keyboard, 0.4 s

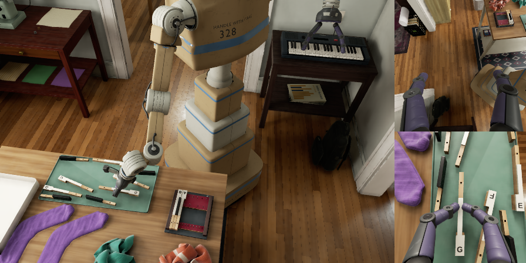R -320 1111 655, -45 89 7, 17 1 98, 3, tips 0 -9 145, 0 10 145. L 499 719 1056, -7 82 -57, -98 5 19, 126, tips 0 75 146, 0 -74 147. Base. Camera 1149, 0 76 65, 100 0 0

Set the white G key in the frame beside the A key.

R> d29 r30 s13 k2 q11 l1 x3
